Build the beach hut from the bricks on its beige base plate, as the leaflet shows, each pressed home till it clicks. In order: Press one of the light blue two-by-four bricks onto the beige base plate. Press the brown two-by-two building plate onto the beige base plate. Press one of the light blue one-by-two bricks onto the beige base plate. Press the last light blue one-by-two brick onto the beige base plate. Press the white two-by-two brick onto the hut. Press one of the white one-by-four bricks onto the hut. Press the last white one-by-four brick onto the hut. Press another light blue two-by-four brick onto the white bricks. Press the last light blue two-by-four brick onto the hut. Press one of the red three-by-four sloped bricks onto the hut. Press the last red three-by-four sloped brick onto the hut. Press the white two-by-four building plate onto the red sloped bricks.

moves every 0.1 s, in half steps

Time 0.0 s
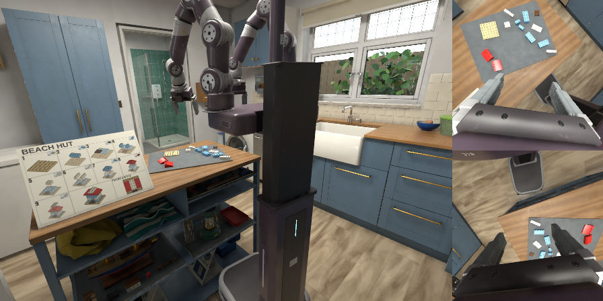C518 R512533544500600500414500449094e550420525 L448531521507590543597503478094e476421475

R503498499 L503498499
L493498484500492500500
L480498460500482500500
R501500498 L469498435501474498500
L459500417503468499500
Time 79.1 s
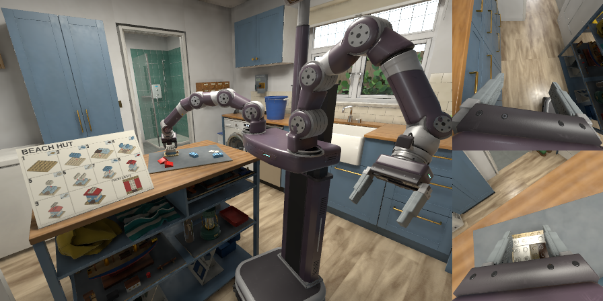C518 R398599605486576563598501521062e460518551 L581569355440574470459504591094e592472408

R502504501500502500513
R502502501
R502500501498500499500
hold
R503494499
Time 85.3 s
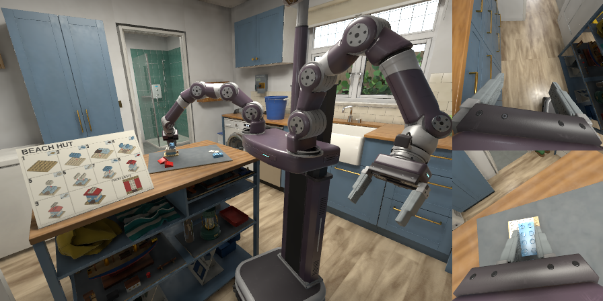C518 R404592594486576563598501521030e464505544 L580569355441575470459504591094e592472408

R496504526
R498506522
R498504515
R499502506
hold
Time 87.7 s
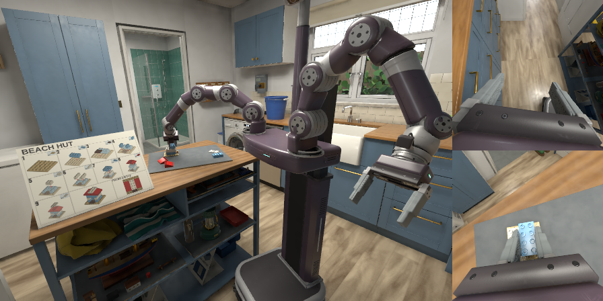C518 R403595599486576563598502520031e463509548 L581570355440574470459504591094e592471408

hold
hold
R503516499498500499500
R503504499500500500500
R502496501
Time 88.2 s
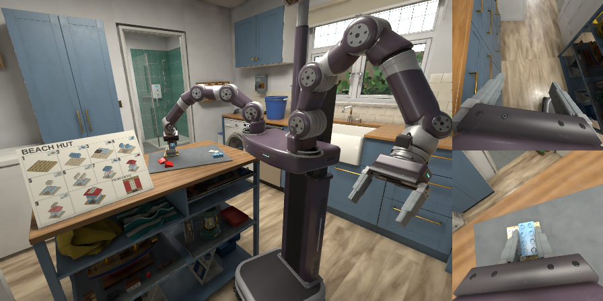C518 R403595599486577563598502520031e463508547 L580569355441574470459504591094e592472408

R502492501
hold
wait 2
R500498500
hold
R500504500501500498500
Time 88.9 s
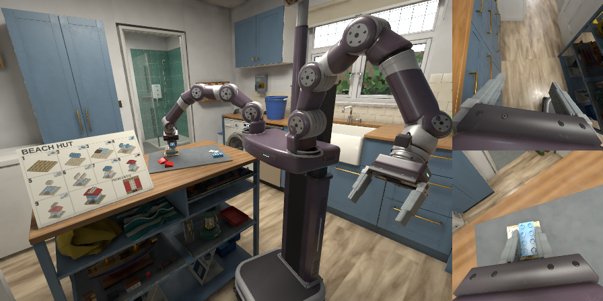C518 R403594599486577563598502520031e464508547 L580569355441575470459504591094e592471408

R501508498
hold
R501502498500498500510
R502502501500498500507
hold
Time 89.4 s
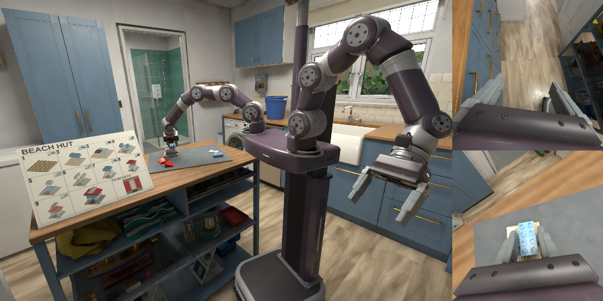C518 R403595599486576564598501520039e463509547 L580569355440574470459504591094e592472408

hold
R500494500
R501478498
R503464499
R502472501
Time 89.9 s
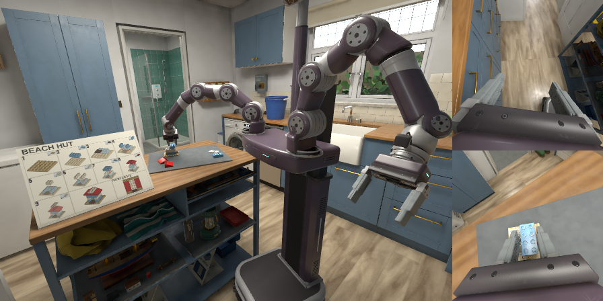C518 R403591599486576563598501521038e464506547 L580569355441575470459504591094e592471408

hold
hold
R500500500500500500475
hold
hold
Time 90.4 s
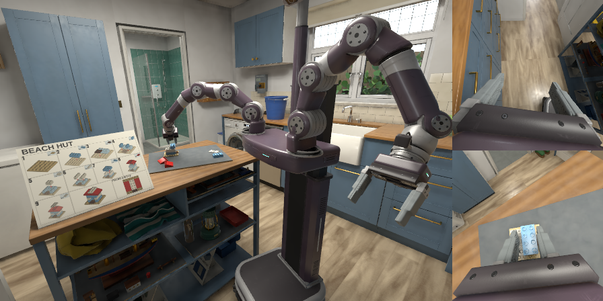C518 R403590599486576563598501521038e464505547 L580569355441575470459504591094e592471408

hold
hold
hold
hold
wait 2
R501500503
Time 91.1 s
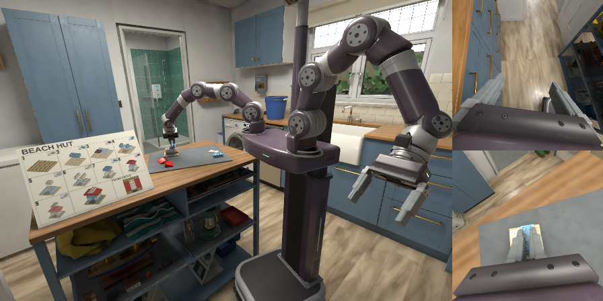C518 R403590599486576563598501521013e464505547 L580569355441574470459504591094e592472408

R500502504
R500506504
R501510503
R503512499498500499500
R504516500
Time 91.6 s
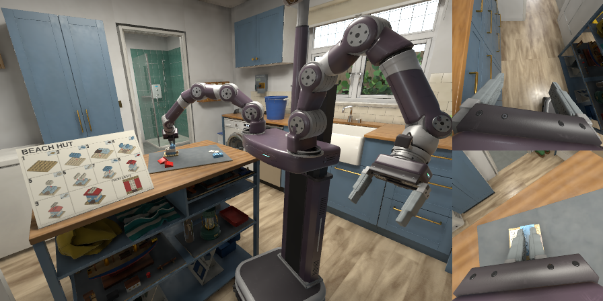C518 R403591599486576563598501521013e464506547 L580569355440574470459504591094e592471408

R503522502497500498500
R505526503
R506524501
hold
hold
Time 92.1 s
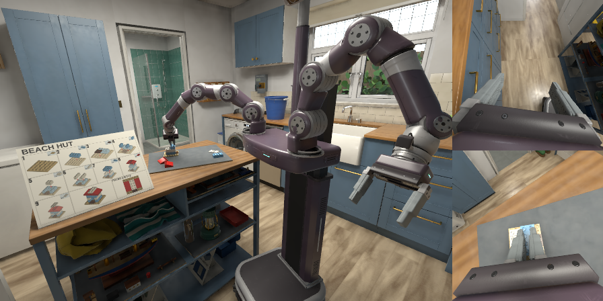C518 R403592599485576563598502521013e464507548 L580569355440574470459504591094e592472408

R502510501499500497500
R500498500500500500500
R500488500
R507480497500500500513
R540478487498498499500
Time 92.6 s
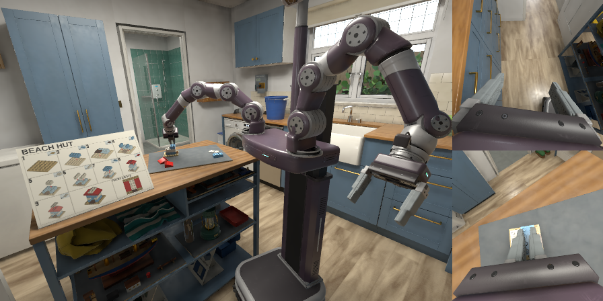C518 R404589599485576563598501521013e465505547 L580569355441575470459504591094e592472408

R574482477498496499526
R596486471498496499500
R603492468498496499540
R605498469498496499500
R602502470497498498530
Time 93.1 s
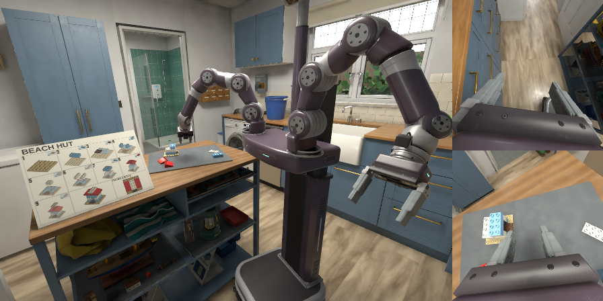C518 R430587590482577562597502526065e479489543 L580569355441574470459504591094e592471408

R602504470498498496500
R602506470498496496513
R603508468497496498500
R605510469
R602514470499498497500
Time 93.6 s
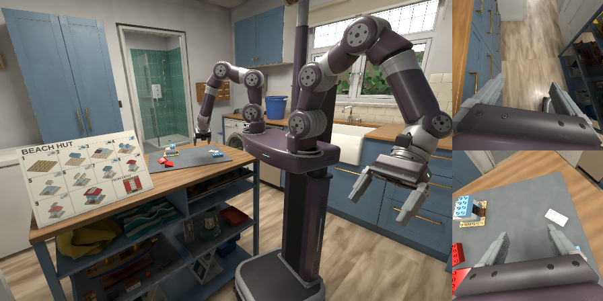C518 R458589581480578560596502529079e496482538 L580569355441574470459504591094e592471408

R599518471498496496500e552492487
R596524471498496496500e537496492
R591532473498496499500e521504496
R565540481498498499500e513520498 Le502500497
R537540489498498496500e507530500 Le502500497
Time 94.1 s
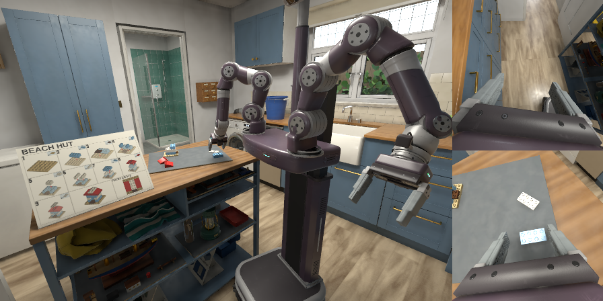C518 R480597574479579558594501533079e506484536 L580569355440574470459504591094e593471408

R516526496499500495500e500520500
hold
hold
hold
hold
hold
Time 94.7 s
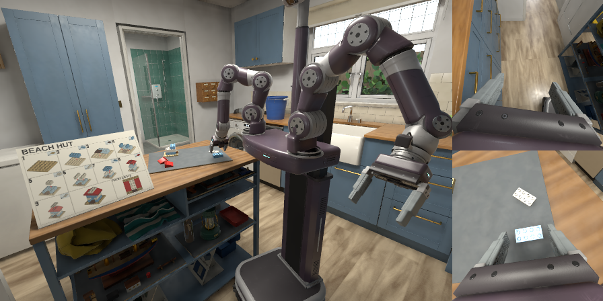C518 R481599573481580557595500533079e506486536 L580569355440574470459504591094e592471408

R498520508488498500500
R495540516479496499500
R497538517485498498500
R497526512
R497514505
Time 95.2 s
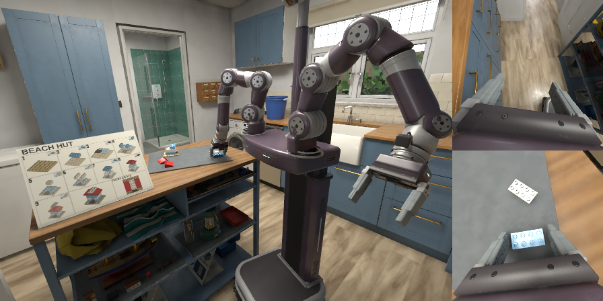C518 R480607577480585549594502534079e506491541 L580569355440574470459504591094e593471408

hold
hold
R500498500500500500472
R499500502
hold
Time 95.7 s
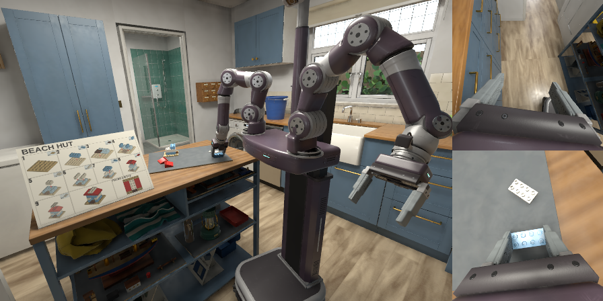C518 R480607577480585549594502534063e506491541 L580569355440574470459504591094e593471408

hold
R500498500
R500486500
R496472502500498500500
R481454505500486500500e513460498 Le500498500
R461442507500472500500e519454500 Le499500502
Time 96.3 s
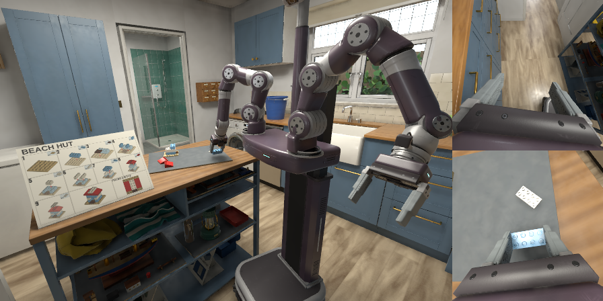C518 R477599577476585547591502541063e508486540 L580569355440574470459504591094e592471408

R444448511500466500500e516466500
R431460515500464500500e507482504
R423468517500464500500e498492508
R421474516499464502500e492500509
R421478516499464502500
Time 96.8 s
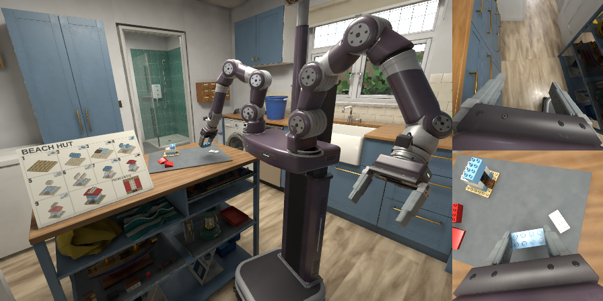C518 R458590581462585537572502570063e508480542 L580569355440574470459504591094e593471408

R418482516499466502500
R417484514499466502500
R419486515502464501500e501542503 Le501500498
R419486515502464501500e493544508 Le502500497
R418486512499464502500e482542515 Le502500497
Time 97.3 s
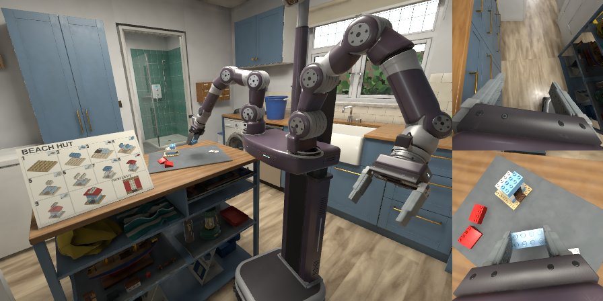C518 R436586586453585523545501590063e505488545 L580569355440574470459504591094e593471407

R417488514499464502500
R416492515501464503500
R417494514501466503500
R419494515500466504500
R419496515500464504500
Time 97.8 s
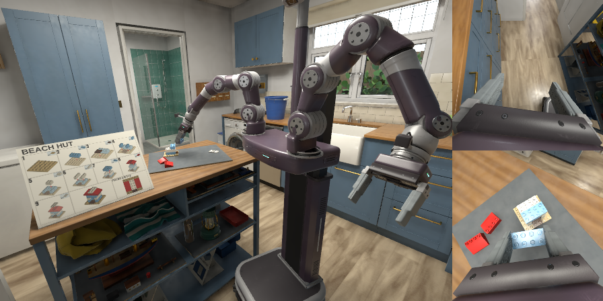C518 R414585590447585506512501599063e494498553 L580569355440574470459504591094e593471407

R419498515499464502500
R420500513499466502500
R425504513501466503500
R441510509501472503500
R459514506501480503500
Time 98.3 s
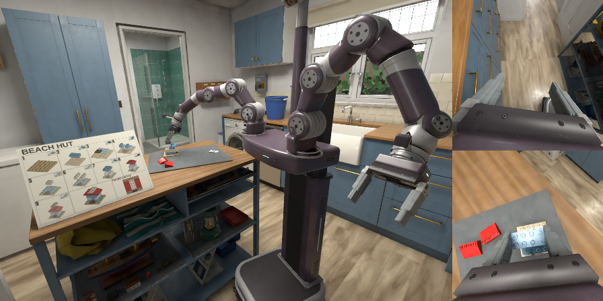C518 R395586594449585490482501598063e479512563 L580569355440574470459504591094e593471407

R480510502
hold
R501498498499500502500
hold
hold
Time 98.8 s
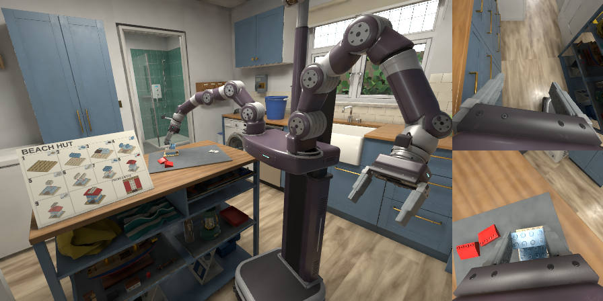C518 R393587594448585488479501598063e478516565 L580569355440574470459504591094e593471407

R499506502
R498516503501502498500
R500520504
R502520501
R503518499
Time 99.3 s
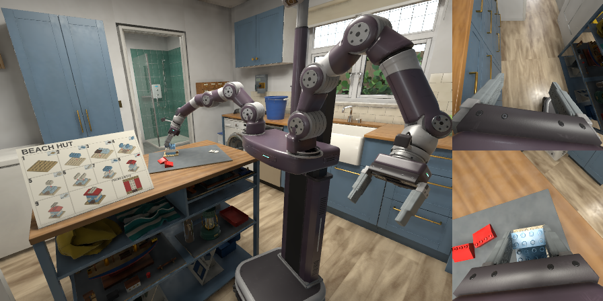C518 R393592595448585489480501598063e477518565 L580569355441574470459504591094e593471407

R504516500
R504508500
hold
hold
R500500500
R500502500502502501500
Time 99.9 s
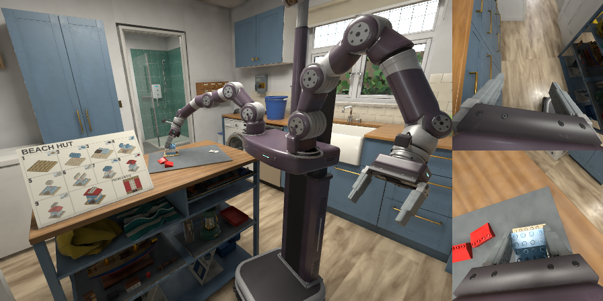C518 R394594595449585489480501598063e477520566 L580569355440574470459504591094e593471407

R500504500
R501504498
R501508498
R503510499
R503516499499500497500
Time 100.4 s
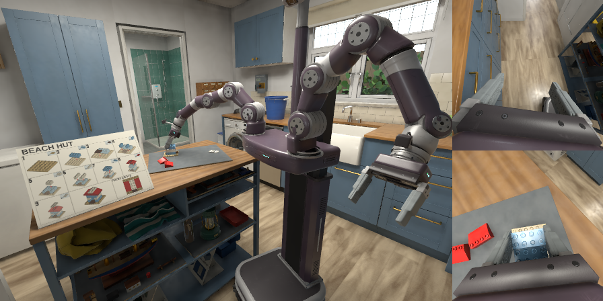C518 R393595595447584490481500598063e477520565 L580569355440574470459504591094e593471407

R503524499
R504532498500500496500
R504538498500500493500
R504540498
R505542496
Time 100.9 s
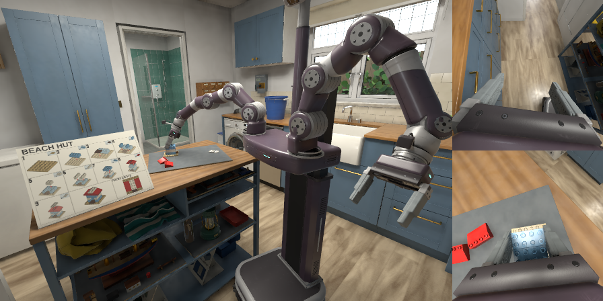C518 R393596595448585490481500598063e476522566 L581570355440574470459504591094e593471407

R505544496
hold
hold
R504522498499500497500
R501506498500500500500e509498493 Le501500498
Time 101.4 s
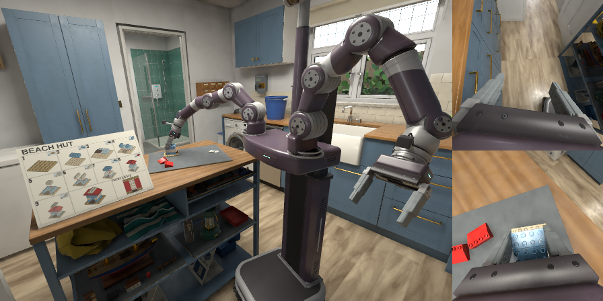C518 R394596595448585490481500598063e476521566 L580569355440574470459504591094e593471407

R500502500
R500500500502500501512
hold
hold
R500500500500500500500
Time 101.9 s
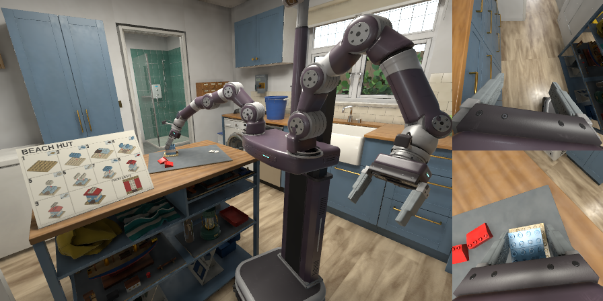C518 R393596595448585490481499598075e477521565 L580569355441574470459504591094e593471407

R500496500
R500476500
R502458492500498500500
R507460457500488504500
R511474418498476508497
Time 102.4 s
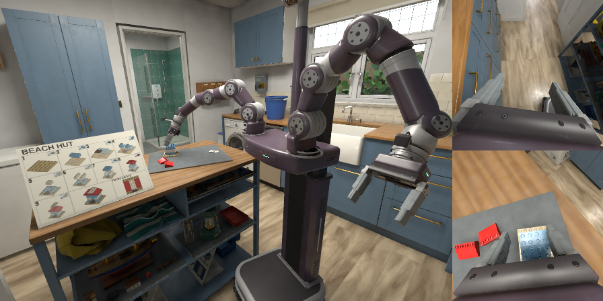C518 R394589589446583487475499597075e478516563 L580569355441574470459504591094e593471407

R514492402497472510500
R514508399495470509500
R513528403495470509500e513516470 Le501500498
R513540415492472509500e510530476 Le502500497
R511546442493478508500e502536489 Le502500497
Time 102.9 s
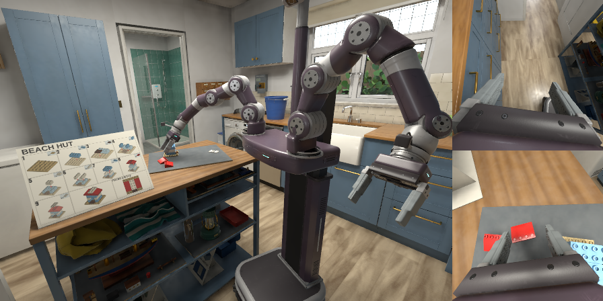C518 R397595564445578470451499587072e483516554 L580569355441575470459504591094e593471407

R507546469495484504500
R503530488496490502500
R501510498
hold
hold
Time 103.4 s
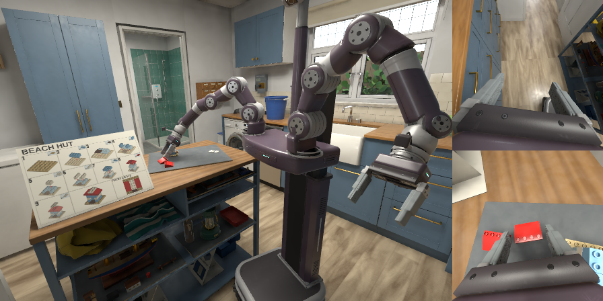C518 R398600561446576465446500584072e482521554 L580569355441574470459504591094e593471407

R503508499
R501520498500498500500
R498526496
R494524494
R490516494
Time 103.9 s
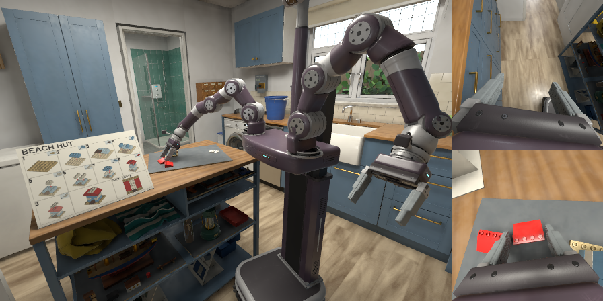C518 R397606560446576464445500583072e480524555 L580569355440574470459504591094e593471407

R486508492
R492502493
hold
hold
R500498500499500502480
hold
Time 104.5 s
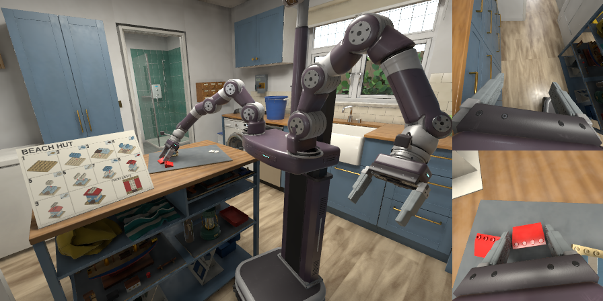C518 R395606559446576464445500583066e479526554 L580569355440574470459504591094e593471407

R500498500500500500500
hold
hold
R503486499
R502472501500502500500
R501468503500516500500
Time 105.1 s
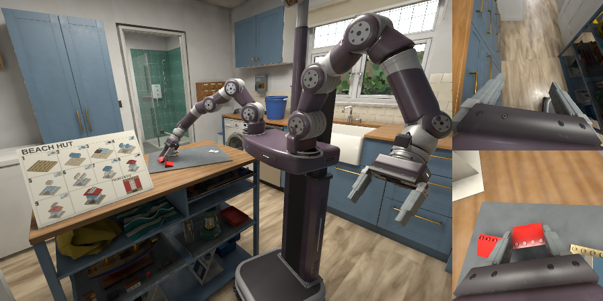C518 R395603559445576465446500584062e480524554 L580569355441575470459504591094e593471407

R500468504500530500500
R499468509500536500500
R501468514501536498500
R500472519501536498500
R501474522500536500500
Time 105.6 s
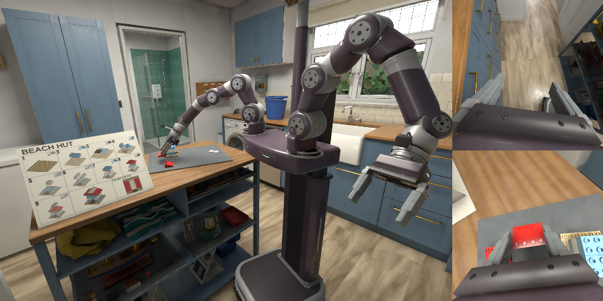C518 R395595562437576484475500597062e484513549 L580569355441574470459504591094e593471407

R500476523500536500500
R501478526501536498500
R501480529501536498500
R500482531502536501500
R502484532502538501500
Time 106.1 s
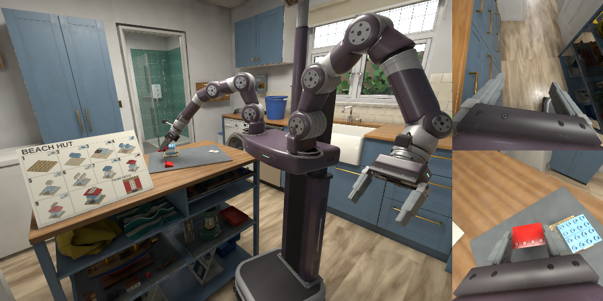C518 R395589570435576507510500599062e485505546 L580569355440574470459504591094e593471407

R502486532501536498500
R501488533501536498500
R501490533500536500500
R503490534500536500500
R503492534501536498500
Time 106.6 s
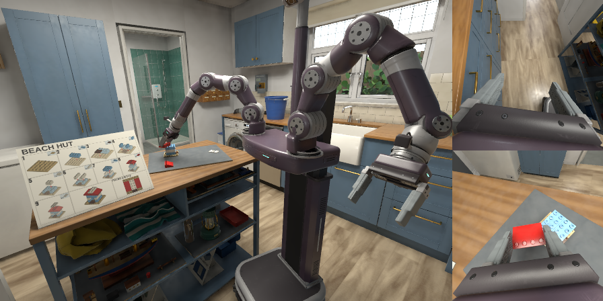C518 R395586579441576528544501590062e476493547 L580569355440574470459504591094e593471407

R505494535501538498500
R506496534500538500500
R506496534502536501500
R506496534503536499500
R503496534501536498500
